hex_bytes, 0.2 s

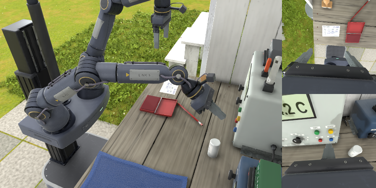R 274 583 615, 72 62 -31, -40 0 -92, 0. L 78 446 972, 0 100 0, -41 0 -91, 110. Camera 1580, -2 61 79, 100 3 0

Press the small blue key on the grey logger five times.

7EB808817800800800FFF800800800800800800000
